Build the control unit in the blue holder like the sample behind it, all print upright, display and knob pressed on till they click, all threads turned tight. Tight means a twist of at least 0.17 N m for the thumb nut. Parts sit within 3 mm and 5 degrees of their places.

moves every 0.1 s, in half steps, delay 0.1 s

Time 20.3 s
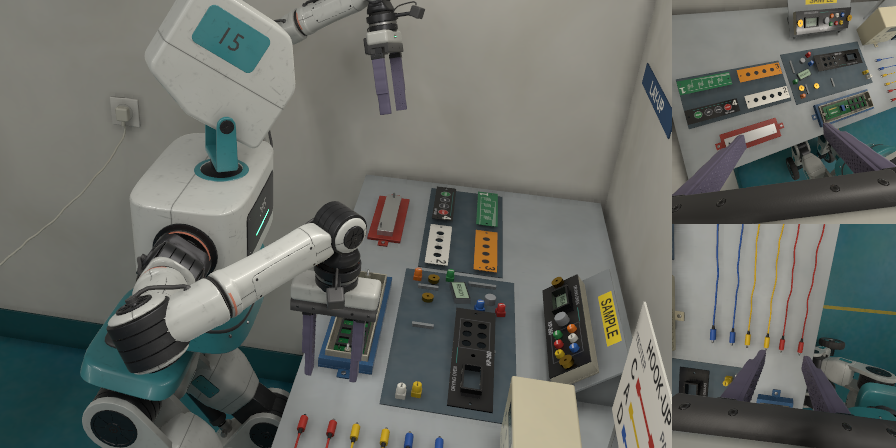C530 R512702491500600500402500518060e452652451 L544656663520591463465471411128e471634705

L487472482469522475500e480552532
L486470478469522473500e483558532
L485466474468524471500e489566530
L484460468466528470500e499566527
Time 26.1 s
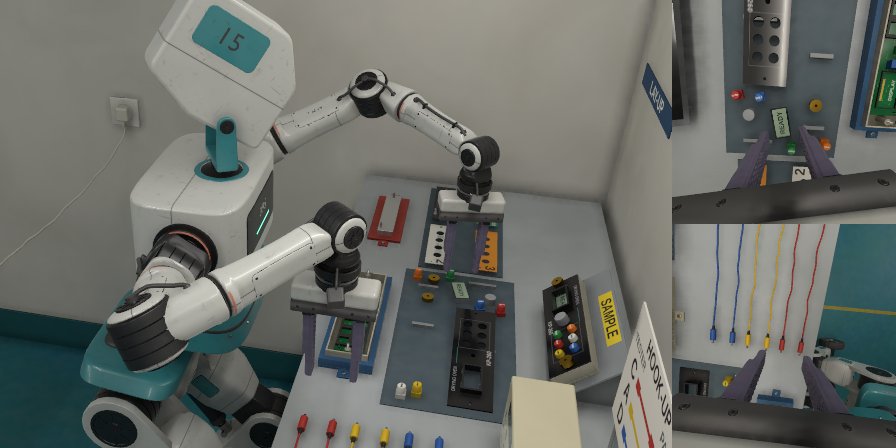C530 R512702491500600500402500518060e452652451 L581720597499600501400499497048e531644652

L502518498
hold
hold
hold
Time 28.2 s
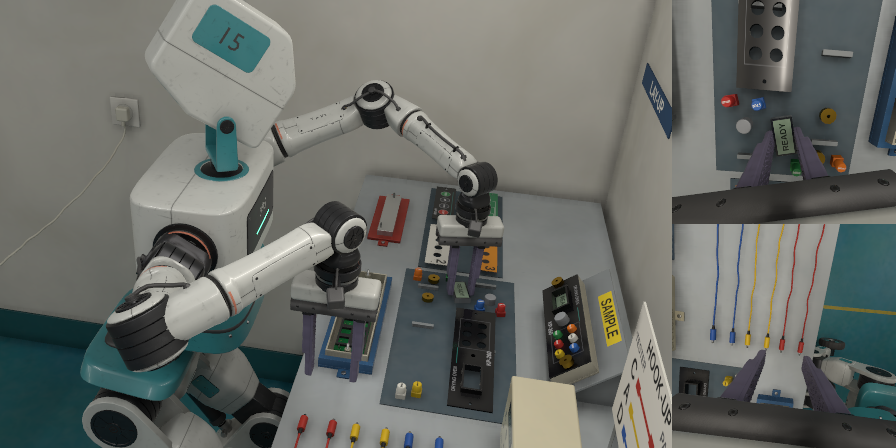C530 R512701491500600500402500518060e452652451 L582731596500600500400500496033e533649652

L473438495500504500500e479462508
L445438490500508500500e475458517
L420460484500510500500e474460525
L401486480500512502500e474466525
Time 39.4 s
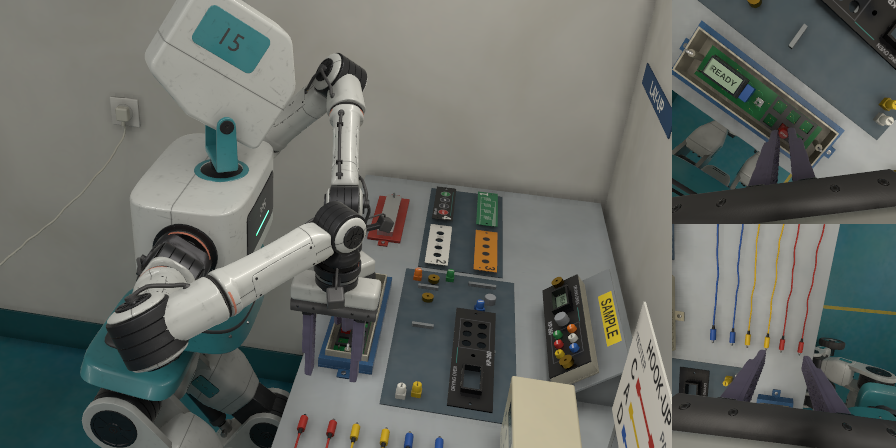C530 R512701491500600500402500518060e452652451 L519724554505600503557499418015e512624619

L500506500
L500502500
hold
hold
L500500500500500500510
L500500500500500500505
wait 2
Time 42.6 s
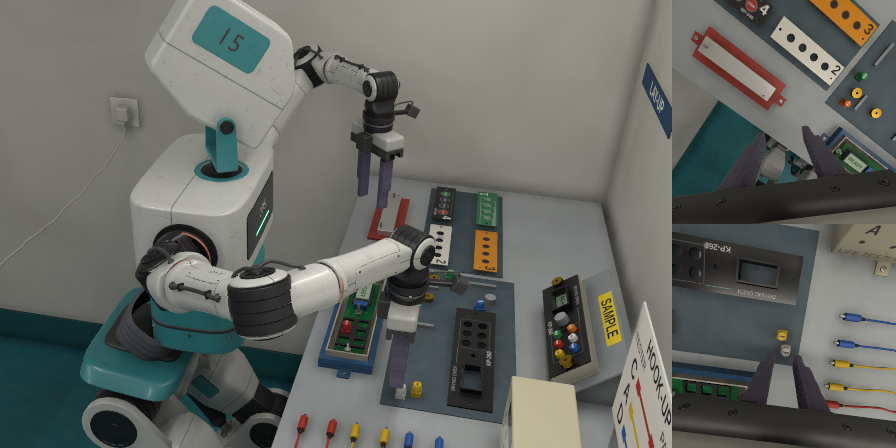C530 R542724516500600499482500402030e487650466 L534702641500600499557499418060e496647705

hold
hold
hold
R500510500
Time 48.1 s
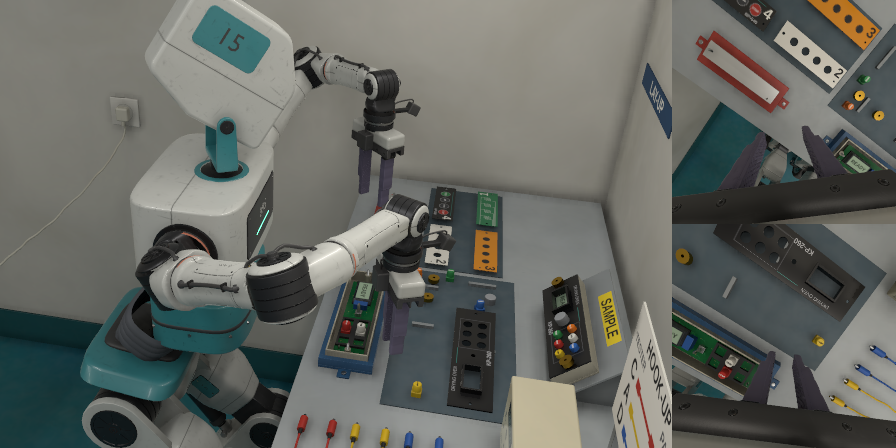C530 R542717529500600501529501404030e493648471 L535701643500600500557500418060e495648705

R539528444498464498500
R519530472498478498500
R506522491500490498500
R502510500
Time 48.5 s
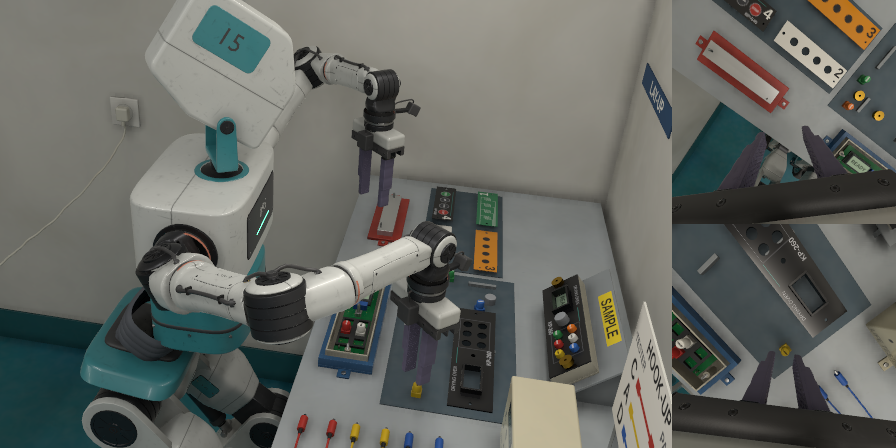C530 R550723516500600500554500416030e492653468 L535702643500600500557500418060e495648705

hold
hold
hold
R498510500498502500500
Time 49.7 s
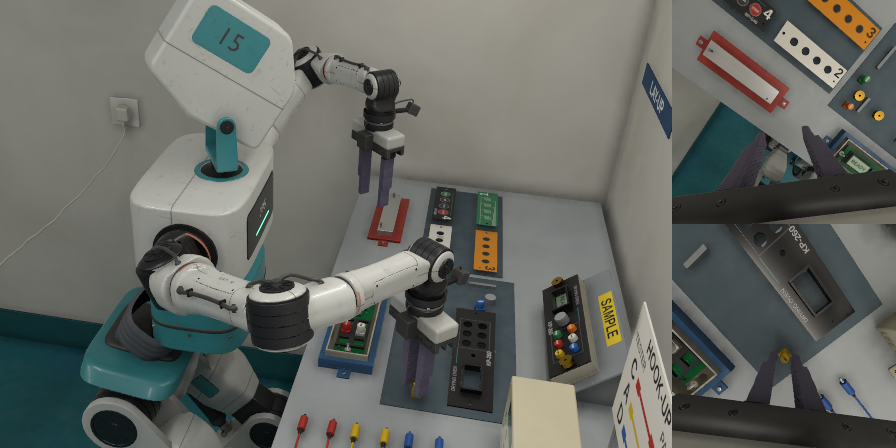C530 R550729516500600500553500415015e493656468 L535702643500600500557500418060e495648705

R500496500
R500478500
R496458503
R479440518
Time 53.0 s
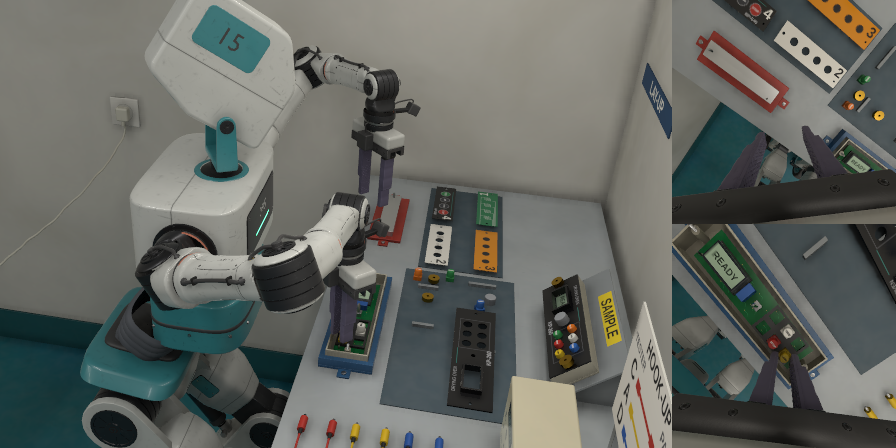C530 R517725546500600500555500417020e495645476 L535702643500600500557500418060e495648705

R500490500 L506502497500502500470
R500470500 L514506489500504500500
R499446492 L533512478500510500500
R496424478 L552518462500520500500
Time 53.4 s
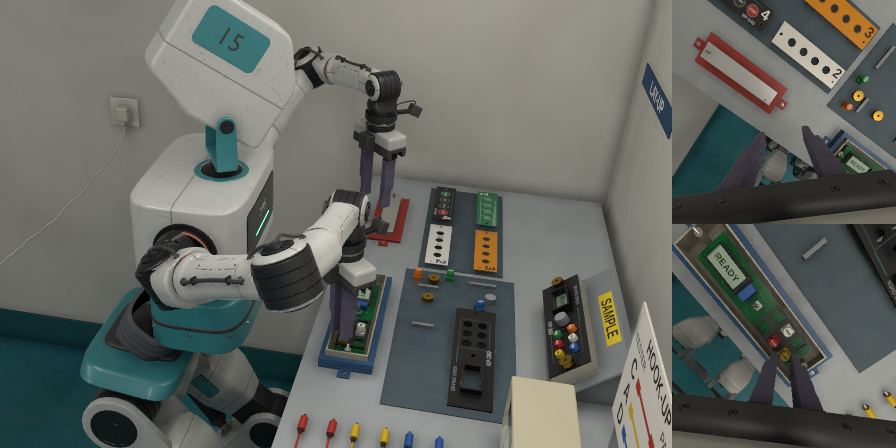C530 R517722546500600500555500417020e494644476 L536702642500600500556500417060e497647704

R491428453500500500540 L568524451500530500500e552474450
R485452417 L579528443500540498500e562480438
R482472393 L584530440500546498500e567492433
R481482386 L586530437498548498500e566500429
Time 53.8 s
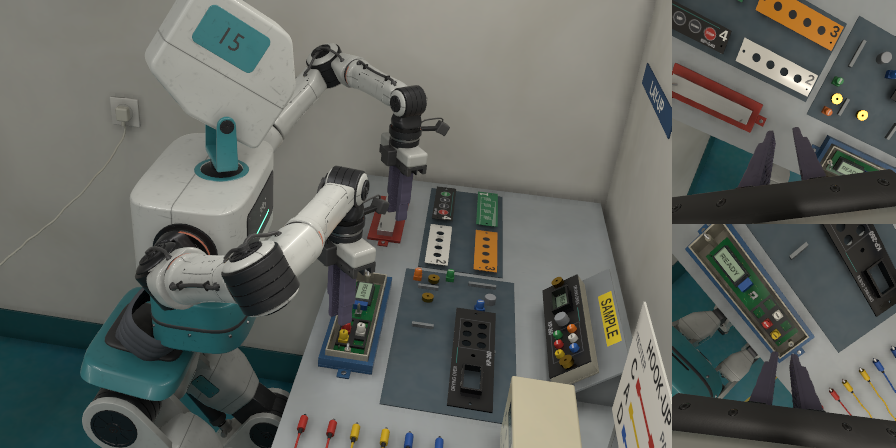C530 R515708536501600500555500417020e484643467 L550707632500600501537501407030e508642693

R479484386 L588530437498548498500
R479484386 L588532439500546498500
R482486389e424544461 L579536445500542498500
R483488399e434538472 L567544453500534498500
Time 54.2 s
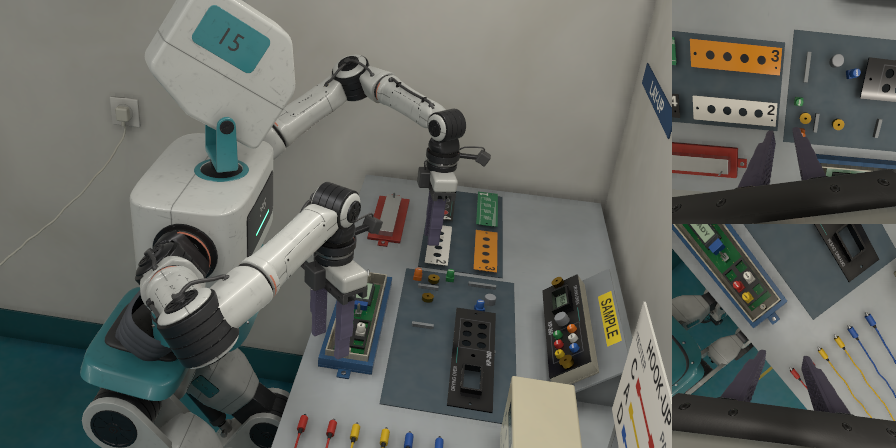C530 R511704511501600501555500417060e465654453 L569714618499600500502500400030e523644676

R486490421 L547544467500526498500
R491494449 L524536485500516498500
R497498472 L508522497
R500498488 L502510500498502498500
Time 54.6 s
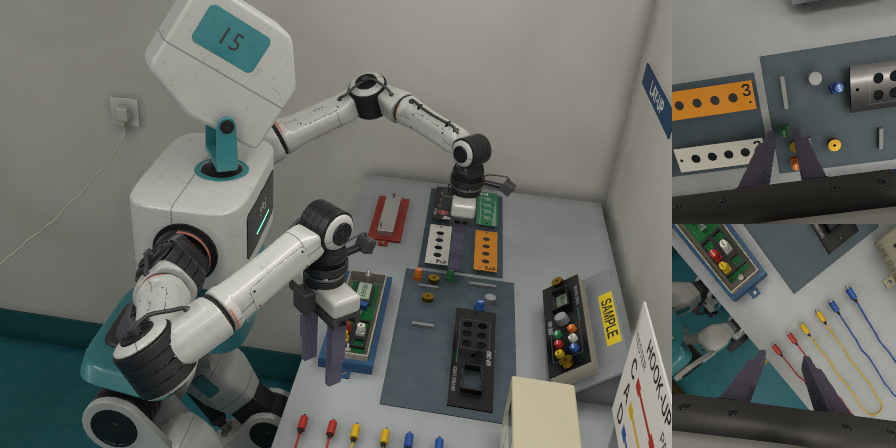C530 R508702494500600501555500417060e453661448 L579723610499600501482501402030e530650666

hold
hold
hold
L500508502500496500500
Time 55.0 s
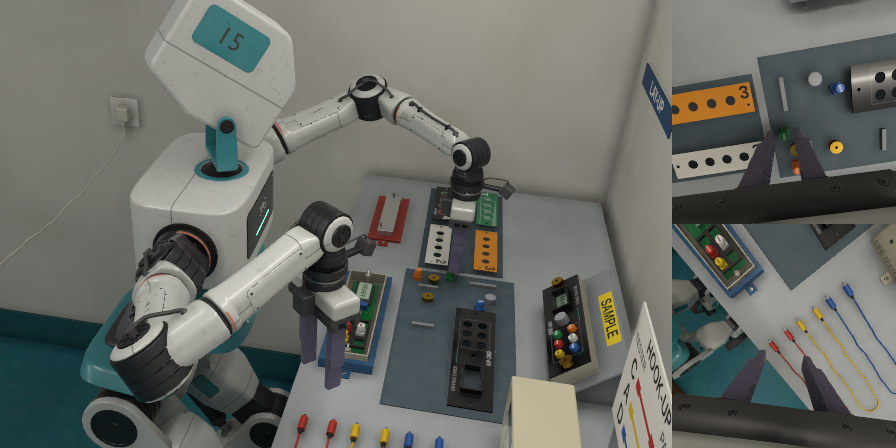C530 R508702492500600500555500417060e453661448 L580724610500600500481500402030e531650667

L500518502500492500500
L500524502
L502522500500498500482
L500512500
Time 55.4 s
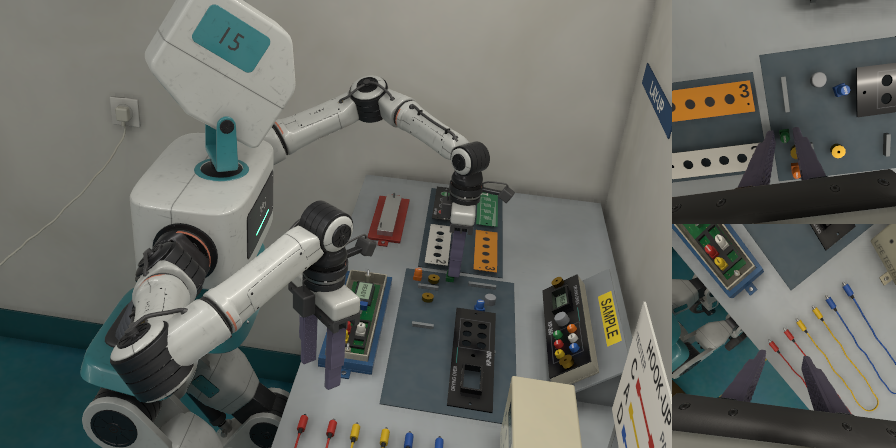C530 R508702492500600500555500417060e453661448 L580728611500600500484500401030e531652667

hold
L500500500
L502496500
L500478500e495484495
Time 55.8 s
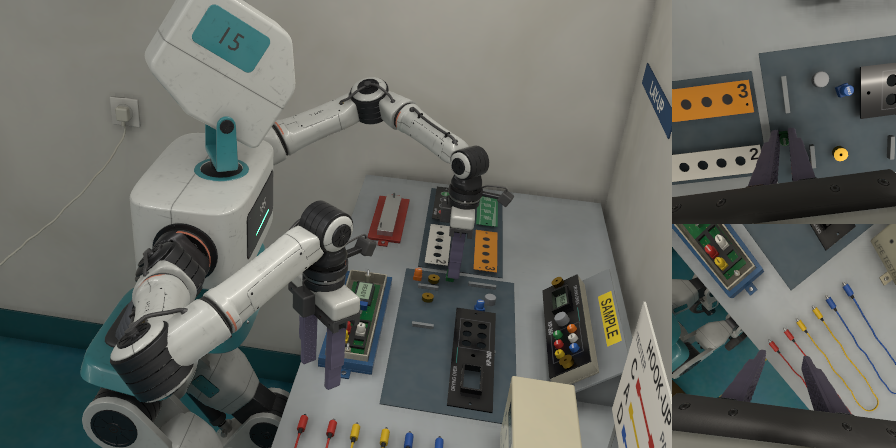C530 R508702492500600500555500417060e453661448 L580729611500600500484500401015e531652667

L497458496500502500500
R498500500 L481440483500518500500
L461436466500536500500
L438458448502550500500
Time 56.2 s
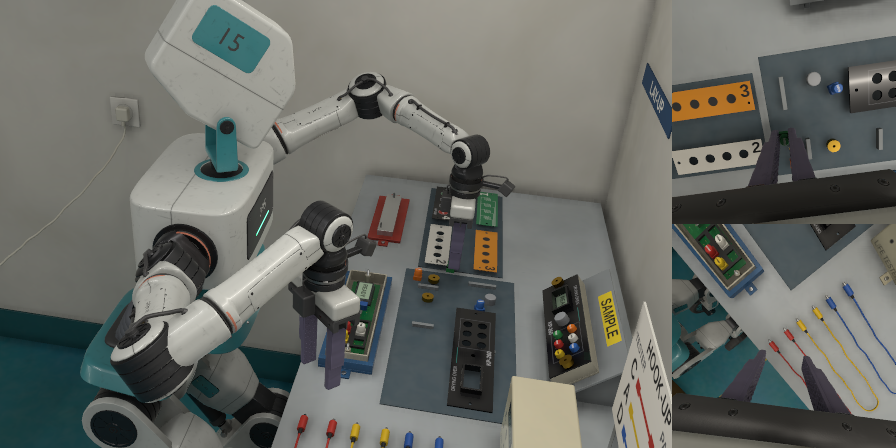C530 R508702492500600500555500417060e453662448 L578721609500600500479500402015e530648666

L423486433502558500500e497482482
L418500428500564500500e502486475
L416500428498568502500e505492471
L416500428500570502500e508496464
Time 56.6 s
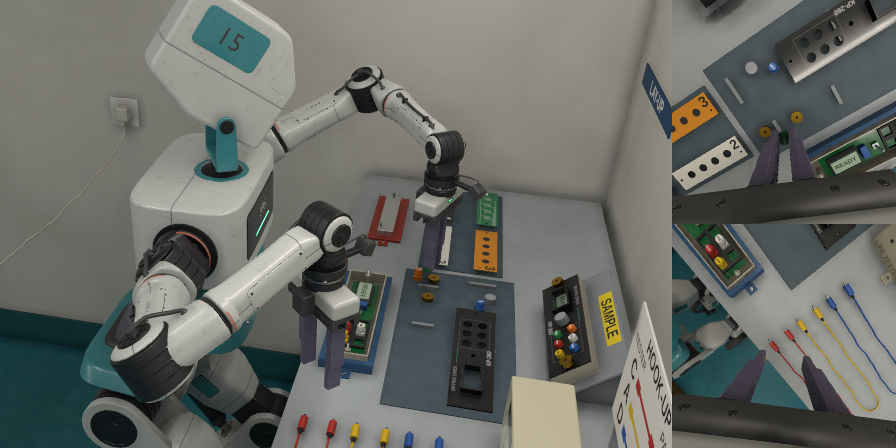C530 R507702492500600500555500417060e453662448 L563715596501600501440501420015e529644663

L418500428500572502500e508496458
L418500428498570502500e507496452
L416502428498568502500e506498446
L416502428500566500500e505498438
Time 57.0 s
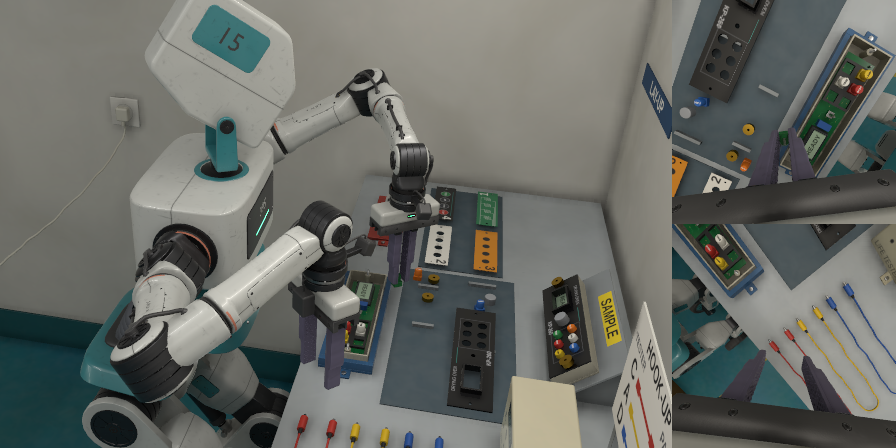C530 R507702492500600500555500417060e453662448 L544715580500600501407501463015e530643653

L418502428500560500500e504500434
L425510433498550502500e502504435
L437520445498540502500
L462528468498522500500
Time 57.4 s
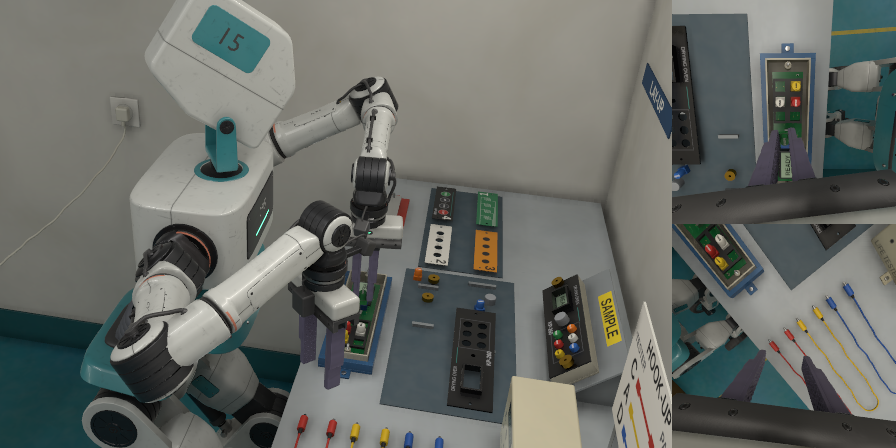C530 R507702492500600500555500417060e453662448 L526717564500600501400500508015e531643638

L488530488
L500520500
hold
R500500500 L500500500500500500500
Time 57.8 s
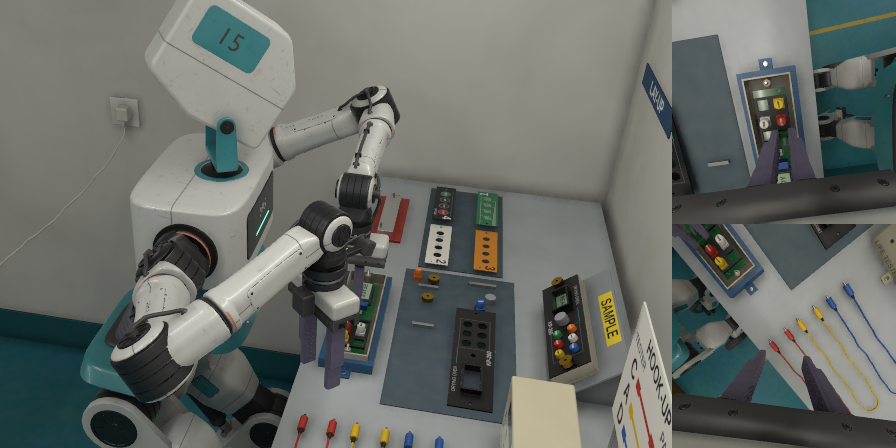C530 R507702492500600500555500417060e453662448 L521722560500600500402500518015e532645634

hold
hold
L502504500500498500500
L504508499500496500500
L504510499
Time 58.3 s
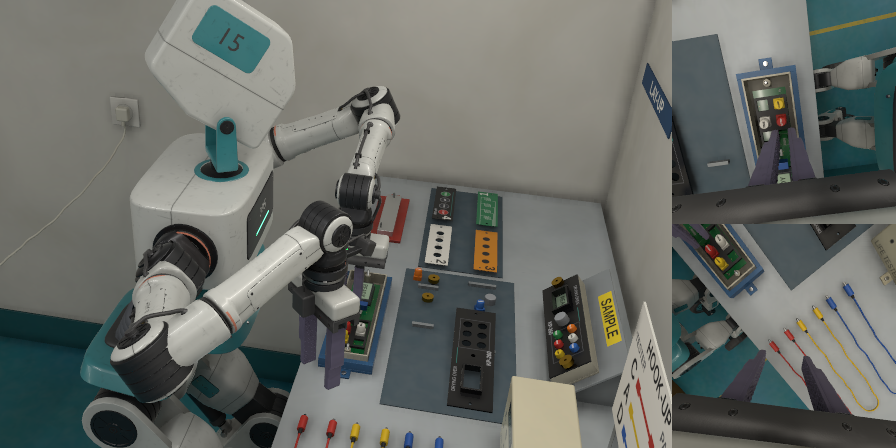C530 R507702492500600500555500417060e453662448 L521722560500600500402500518015e532645634

L502510502
L500510502
L500508500
L500506500
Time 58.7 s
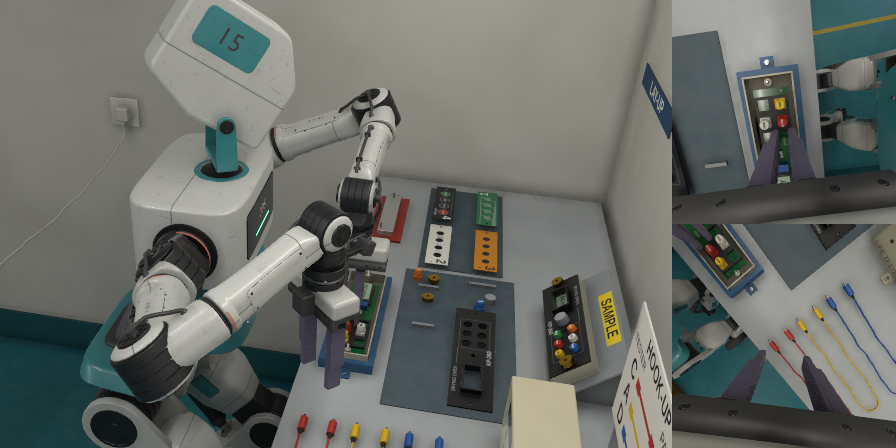C530 R507702492500600500555500417060e453662448 L521724560500600500401500516015e532646634

L500502500
hold
hold
L500502500500500500510
L500502500500500500505
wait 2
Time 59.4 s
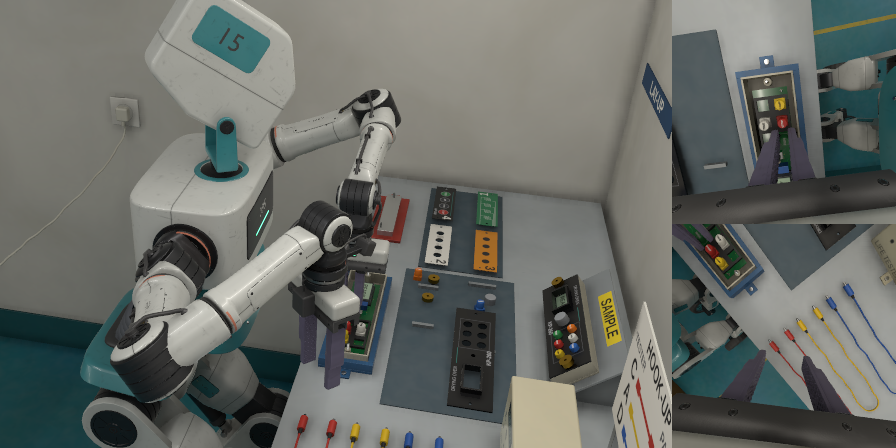C530 R507702492500600500555500417060e453662448 L521725560500600500401500517015e532647634

hold
hold
L500488500
L500470500
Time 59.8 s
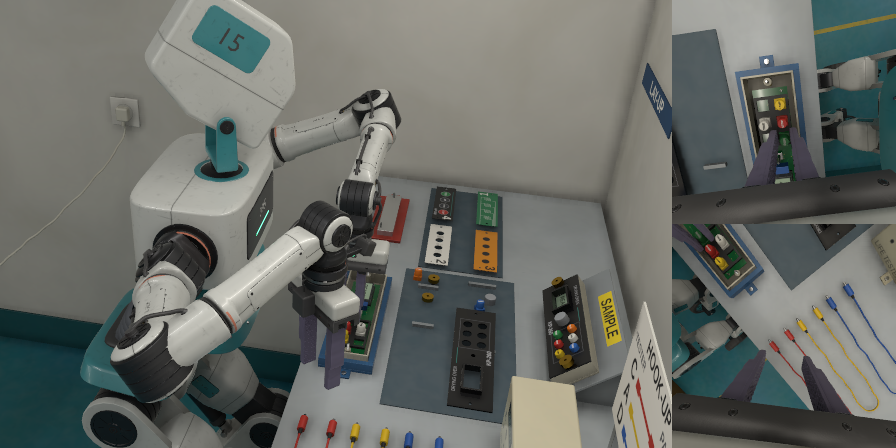C530 R507702492500600500555500417060e453662448 L521725560500600500401500517020e533647634

L515462517500492500500
L542468549500482500500e496484556
L561480578500472500510e496490580
L572492591500464500500e496500590
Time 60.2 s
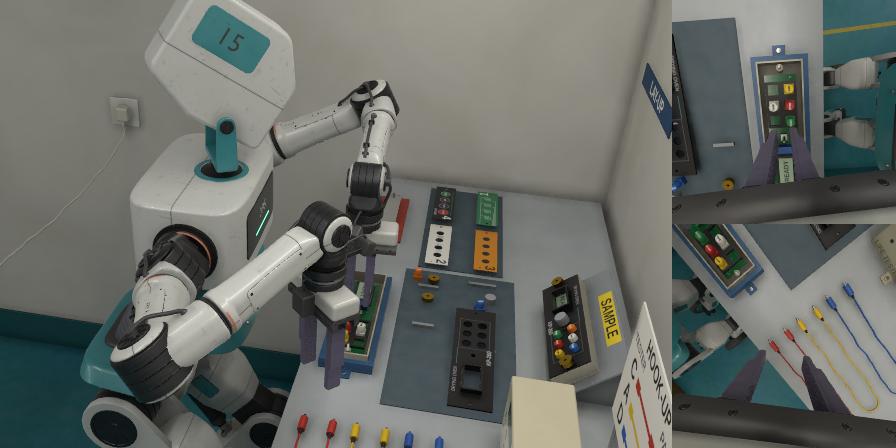C530 R507702492500600500555500417060e453662448 L527718567500600500400500507020e532644640

L576500594502458500500e494508589
L577500596502456500500e489510583
L577500596500454500500e484510578
L577500596500456500500e482512570
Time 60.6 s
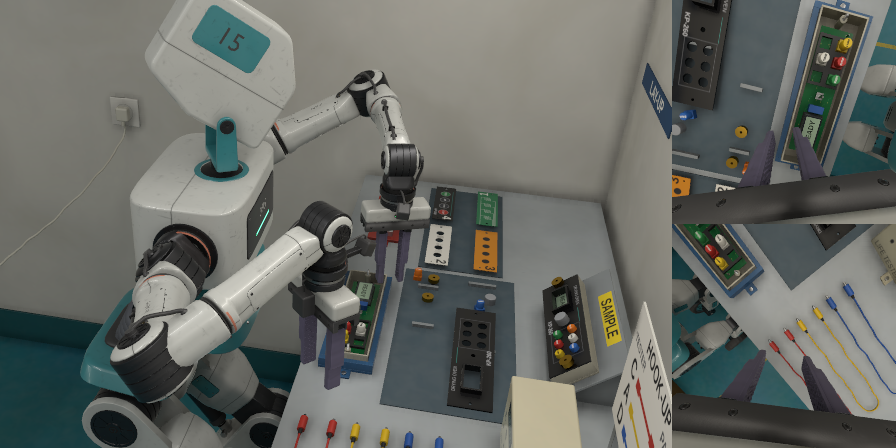C530 R507702492500600500555500417060e453662448 L544718588500600500403500475030e530645660

L572506591502460500500e484514558
L566516581502466500500
L550526560502474500500
L526530532502484500500
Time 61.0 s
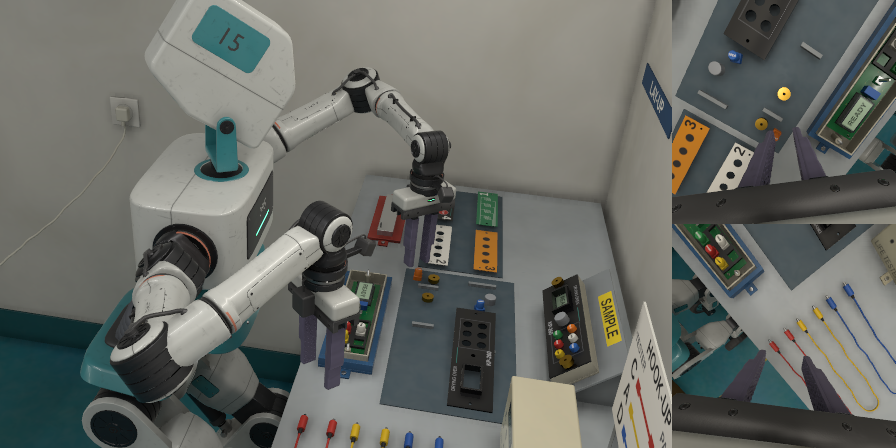C530 R507702492500600500555500417060e453662448 L559720607499600500414499448030e527649674

L508524509
L500512502
L500502500500500498500
hold
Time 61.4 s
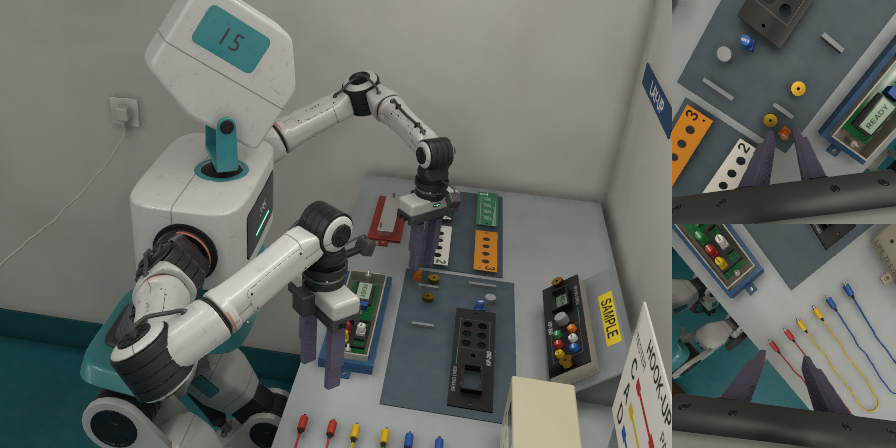C530 R507702492500600500555500417060e453662448 L561724610500600500417500444030e527652676

hold
hold
L500510498
L500520498
L500524500
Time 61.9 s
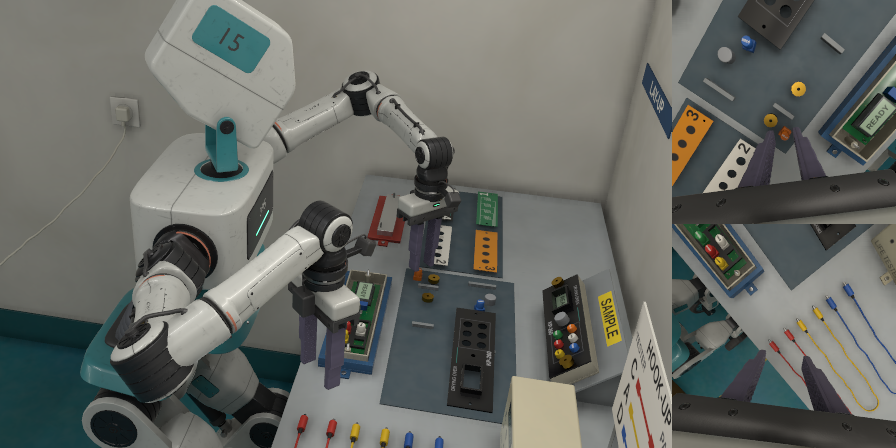C530 R507702492500600500555500417060e453662448 L561725609500600500417500444030e527652676

L500522500500500500482
hold
L500504500
hold
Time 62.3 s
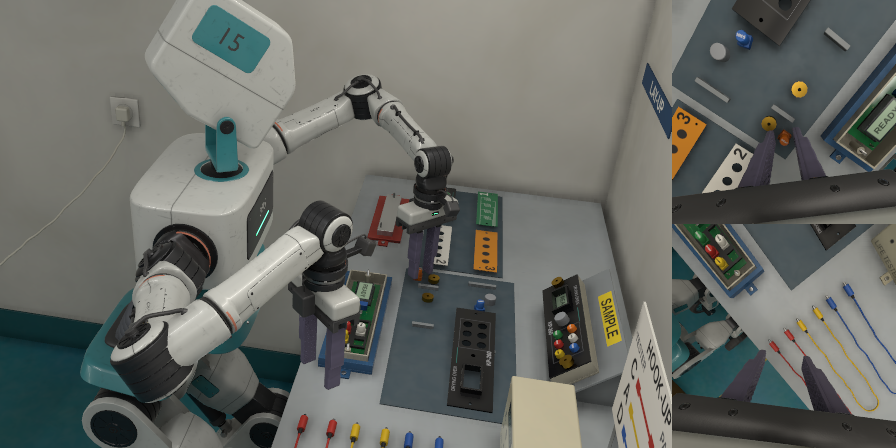C530 R508702492500600500555500417060e453662448 L561729609500600500417500444030e528654676

hold
hold
L500496500
L500478500
L499458496500496500500e493476495
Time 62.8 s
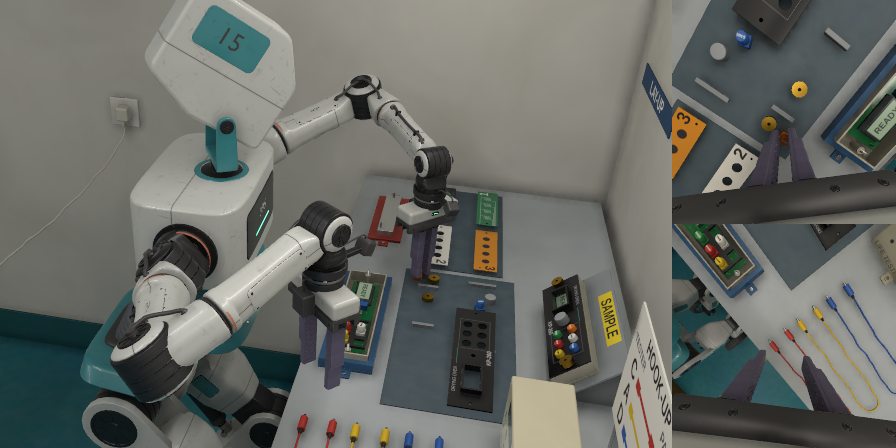C530 R508702492500600500555500417060e453662448 L561729609500600500417500444015e528654676

L489442484500478500500e493464483
L477438464500458500500e495460472
L463458442500440500500e500462457
L451484424500428502500e504464444
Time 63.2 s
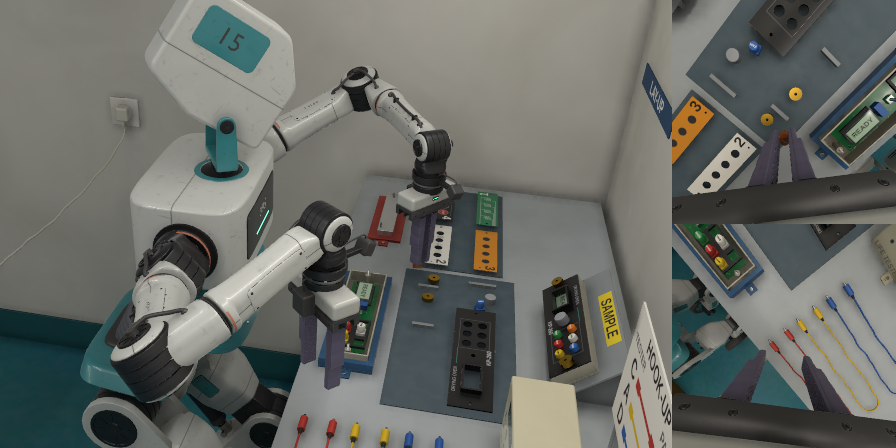C530 R507702492500600500555500417060e453662448 L559717605501600500427500431015e526647673

L446498418500422502500e504466436
L446500416500420500500e500464433
L446500418498418500500e496464432
L446500418498416500500e491466428
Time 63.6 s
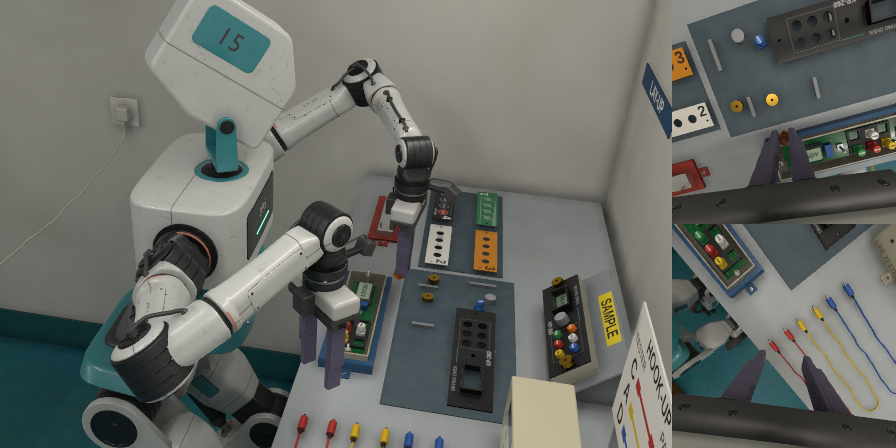C530 R508702492500600500555500417060e453662448 L548715588500600501476501403015e527639659

L446500418498420500500e488468423
L446502418498426500500e484472422
L451510424498436500500e482480426
L460520436498450500500e486488435
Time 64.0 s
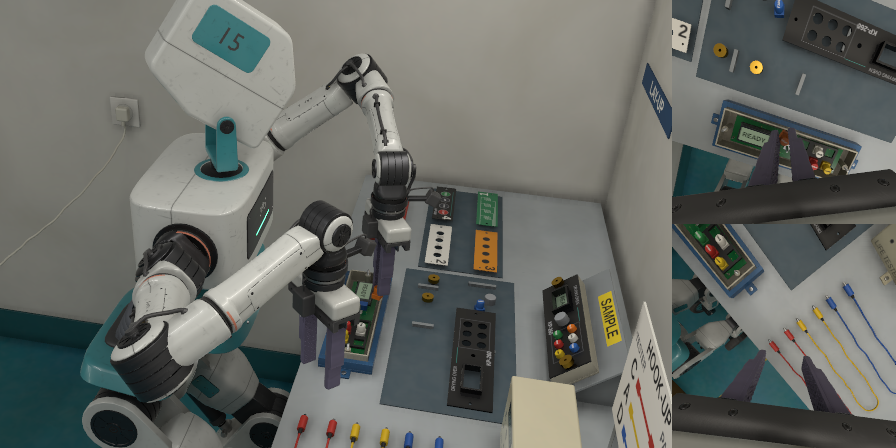C530 R507702492500600500555500417060e453661448 L536716570500600501536501407015e524631642

L477528464498472500500
L494530489
L500520500
L500506500500500500500
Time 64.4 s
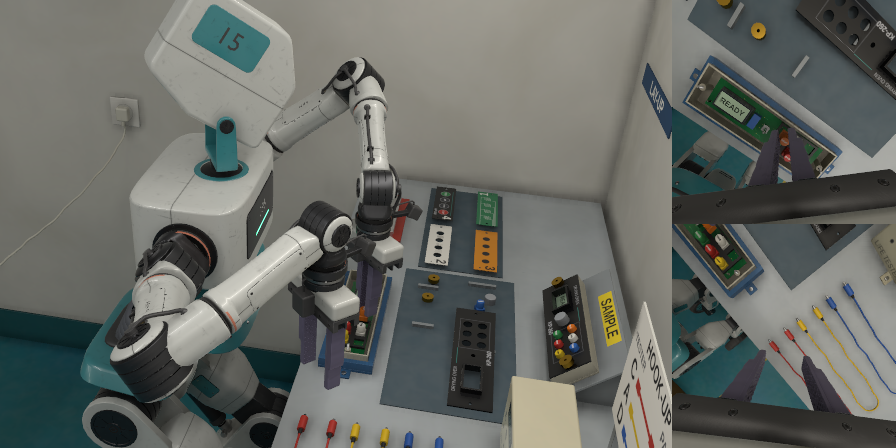C530 R507702492500600500555500417060e453661448 L530721561500600500557500418015e522630632

hold
hold
L500504502
L500510502
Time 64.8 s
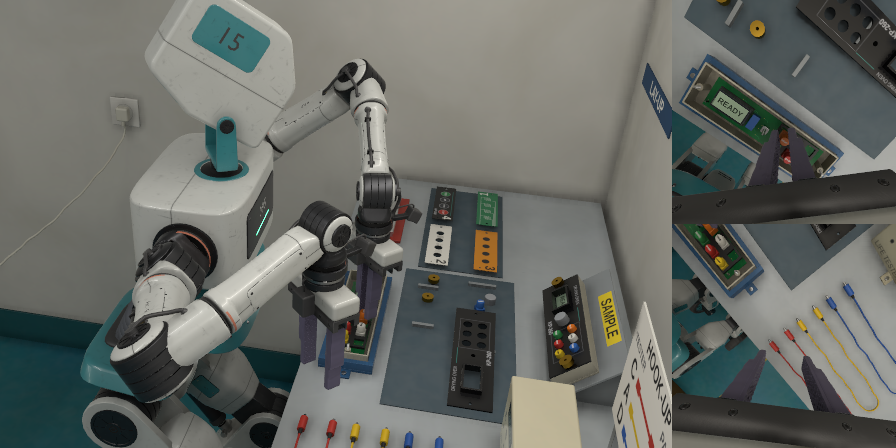C530 R507702492500600500555500417060e453661448 L530722561500600500557500418015e523631632

L500512502
L500510500
L500508500
L500508500
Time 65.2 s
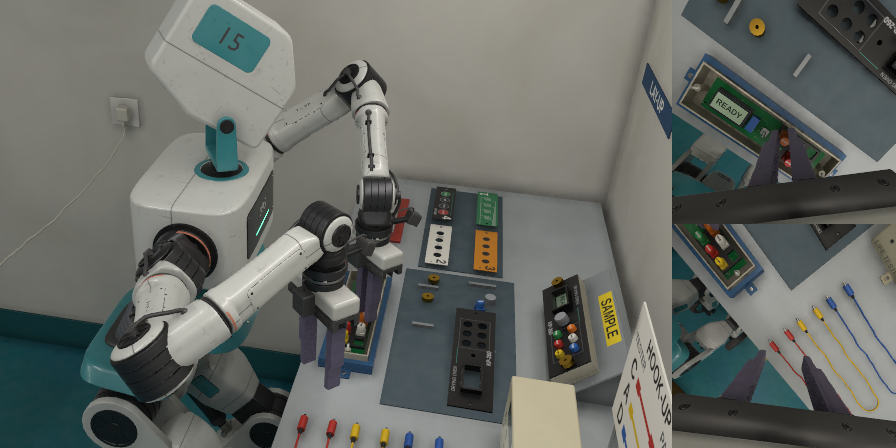C530 R507702492500600500555500417060e453661448 L530724561500600500557500418015e523632632

L500506500
hold
hold
L500502500500500500510
L500502500500500500505
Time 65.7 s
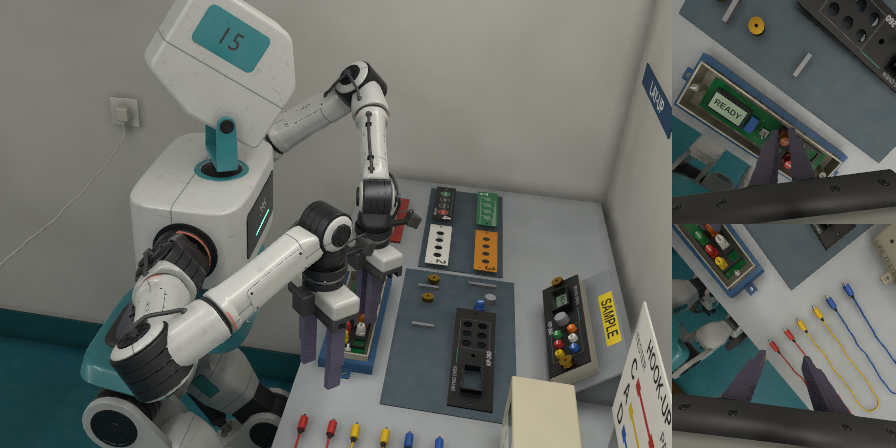C530 R507702492500600500555500417060e453661448 L530725561500600500557500418015e523632631

hold
hold
hold
hold
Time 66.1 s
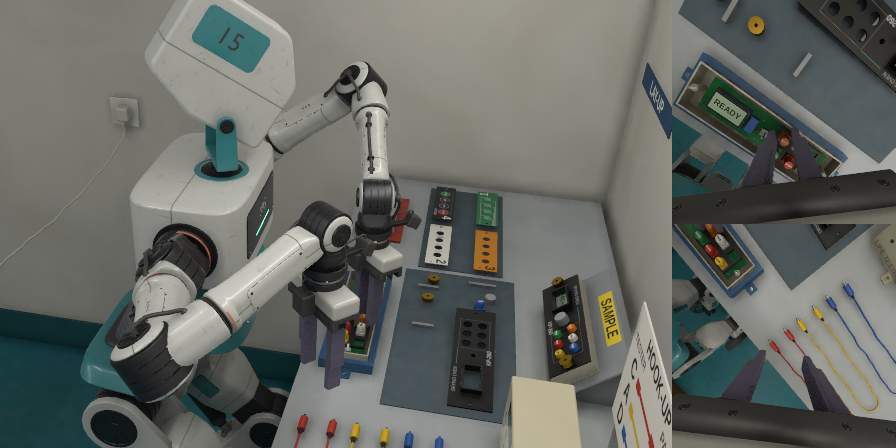C530 R507702492500600500555500417060e453661448 L530725561500600500557500418020e524632631

hold
hold
L500490500
L500470500
L522462508500498500500
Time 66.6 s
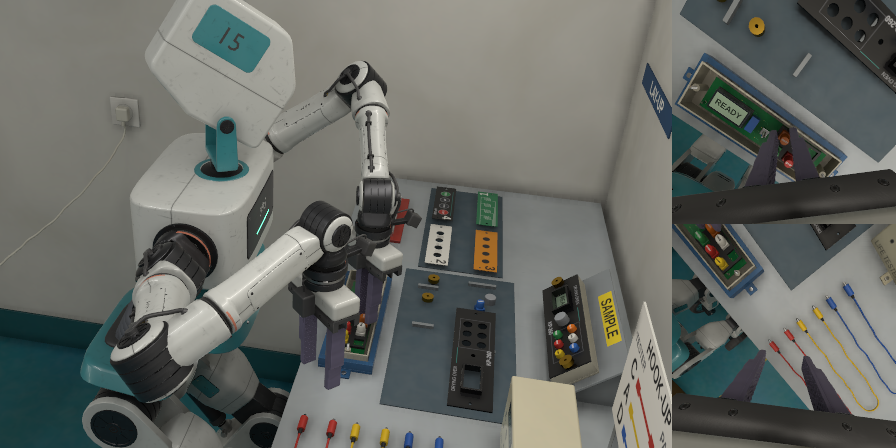C530 R508702492500600500555500417060e453661448 L530724561500600500557500418020e523632631

L563470523500492500500
L596482535500488500510e513514528
L611492541500486500500e517520523
L615498542500482500500e519526517
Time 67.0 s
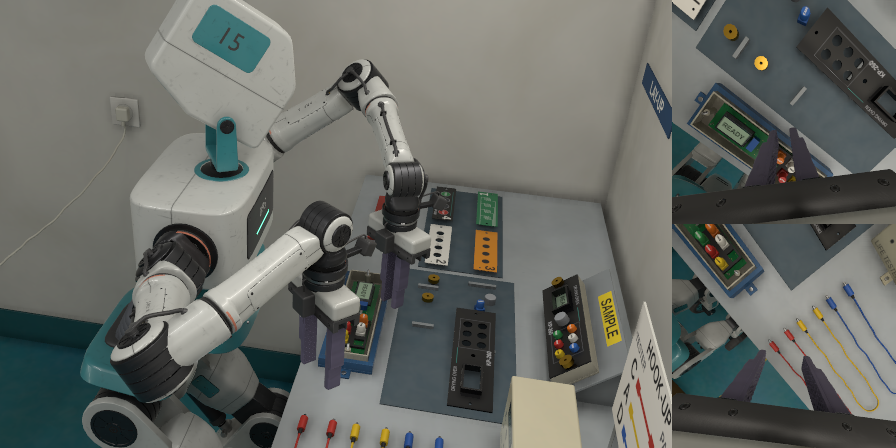C530 R508702492500600500555500417060e453662448 L545718567500600500562500421020e525633636

L618502543500480500500e520530509
L618502543500482498500
L618500543502482498500
L613506540502482498500
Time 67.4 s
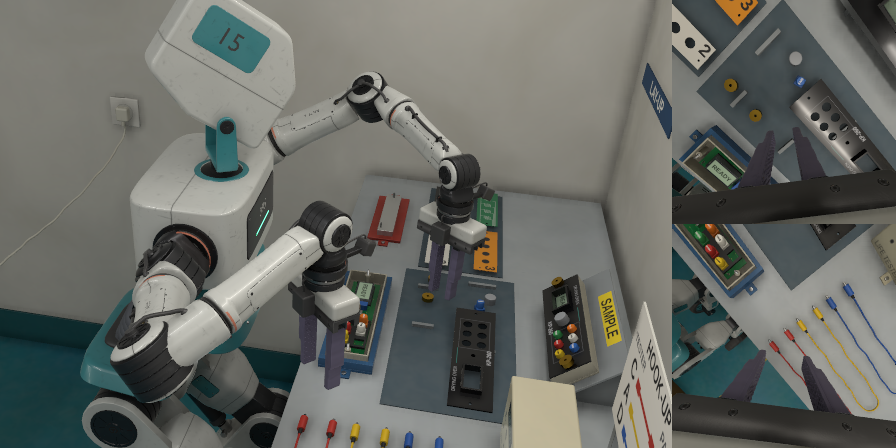C530 R507702492500600500555500417060e453662448 L571718576499600500572500431030e529640639

L602516536500486498500
L574526527500490498500
L539532513502494498500e507524482
L515526503502496498500
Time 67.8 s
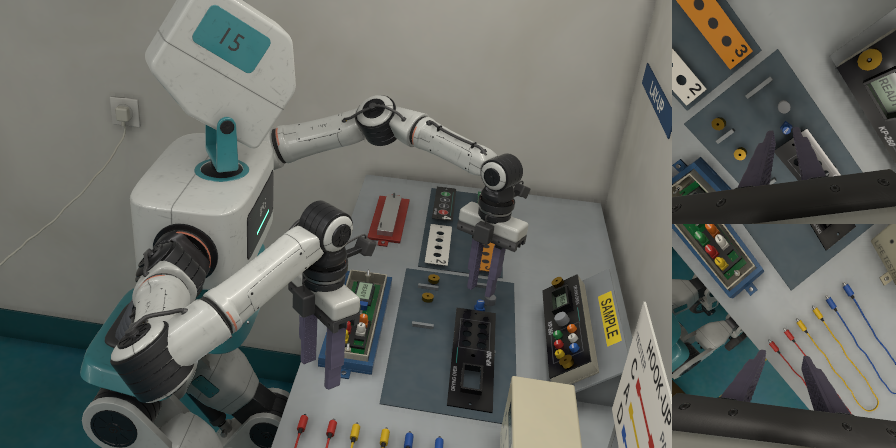C530 R508702492500600500555500417060e453662448 L590722584499600500579501439030e534650634

hold
hold
hold
hold
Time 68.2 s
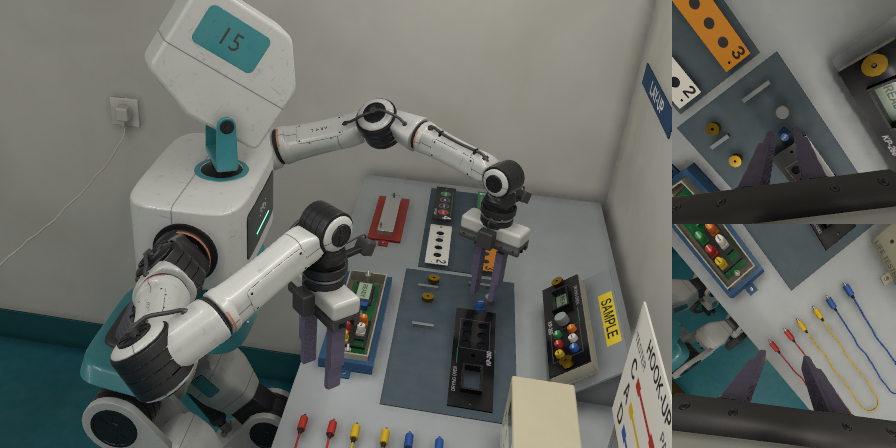C530 R507702492500600500555500417060e453662448 L591724584500600500580500440030e535652633

L500510500500502500500
L500520500500504500500
L500524500
L500522500500502500482
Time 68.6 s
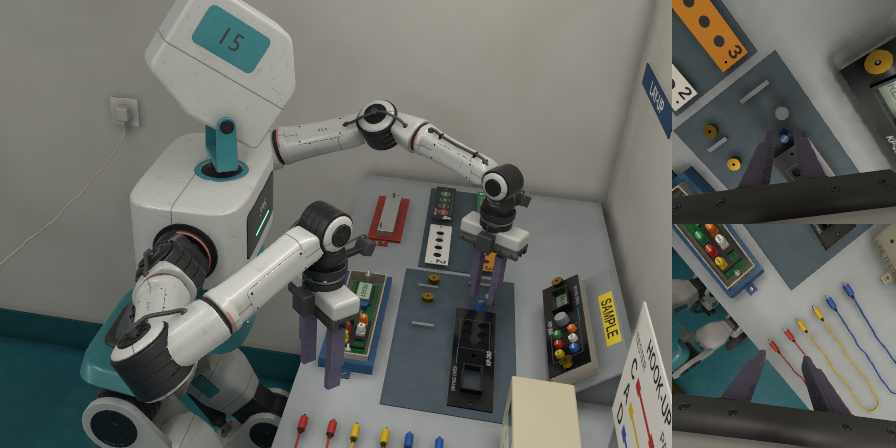C530 R508702492500600500555500417060e453662448 L591727584500600500579500438030e535653633

hold
L500504500
hold
hold
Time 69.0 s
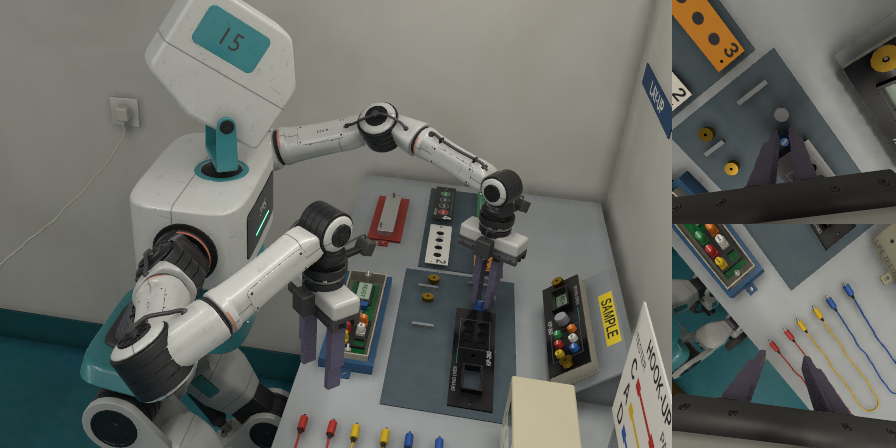C530 R507702492500600500555500417060e453662448 L591729584500600500578500438015e536654633

hold
L500496500
L500478500
L495458497500504500500
L479440486500522500500
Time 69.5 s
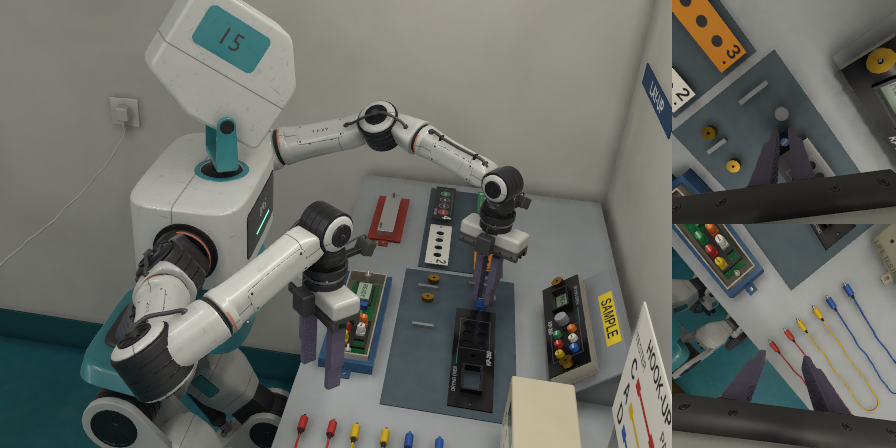C530 R508702492500600500555500417060e453662448 L591726584500600500578500438015e535653633

L457436475500542500500e482458503
L434458459500558500500e481456508
L415486449500568500500e485468509
L409498446500574502500e491480504
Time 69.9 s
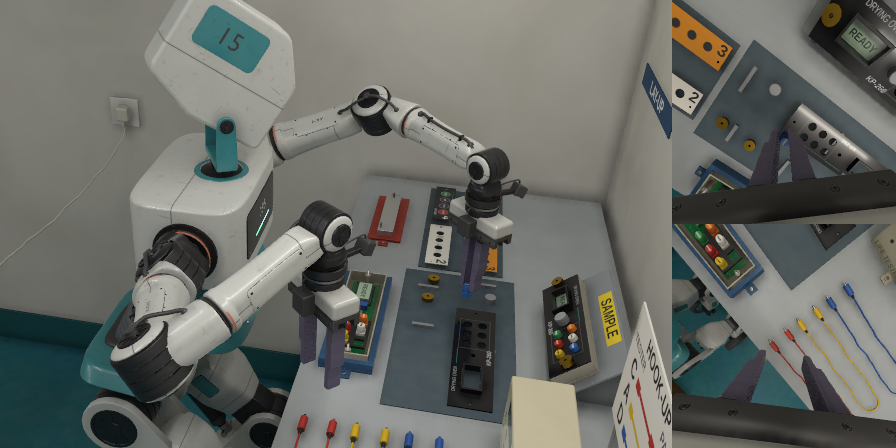C530 R507702492500600500555500417060e453662448 L580715577501600500552500414015e532645634

L409500446500580502500e491486496
L408500444500582502500e494492489
L410500443500582502500e495494483
L411500445500582502500e494496479
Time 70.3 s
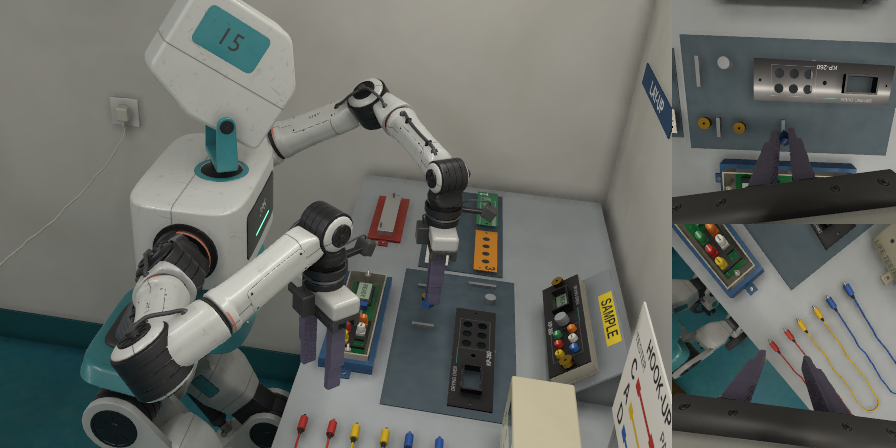C530 R507702492500600500555500417060e453662448 L559715564501600501493501400015e530641633

L409502446498580502500e493498473
L408502444498576500500
L410502443500570500500
L417510448500560502500
